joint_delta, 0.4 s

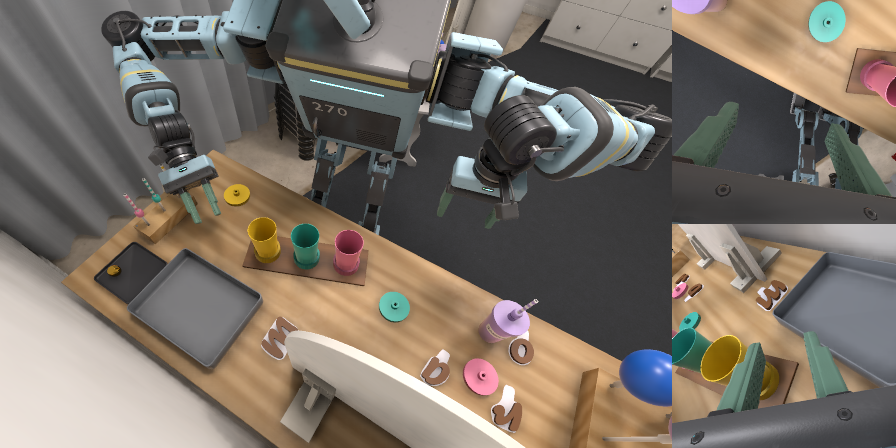R joints 93 83 -83 133 -116 21 -150, 469 -235 167, 62 62 -49, 60 -77 -22, 37. L joints 136 65 -84 122 110 -106 60, 388 300 291, 0 1 -100, 0 -100 -1, 80. Torso joints 415. Base. Camera 814 147 814, -53 -12 -84, -28 96 4

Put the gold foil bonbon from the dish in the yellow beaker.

R549483539423632672509500 B500500500
